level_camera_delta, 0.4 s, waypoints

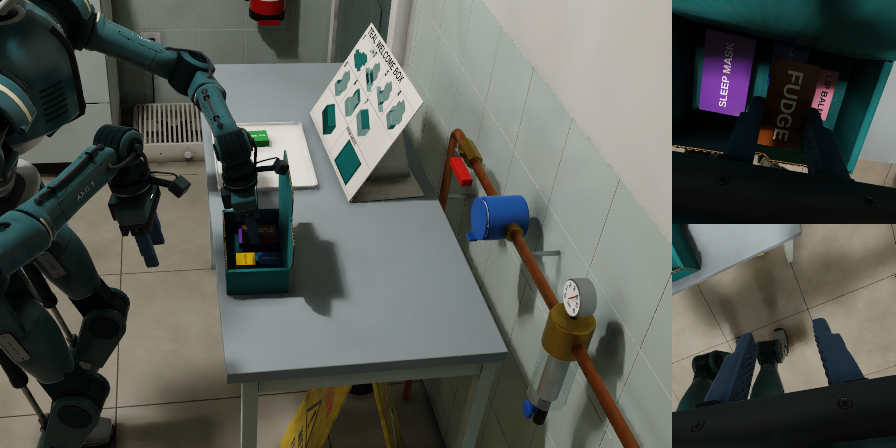R -241 923 1115, 21 98 0, 1 0 -100, 50. L -89 1074 1374, 21 98 2, 12 0 -99, 34. Base. Camera 1948, 5 60 80, 100 -7 0

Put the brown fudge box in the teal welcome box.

R500500500 L501517500500500500495
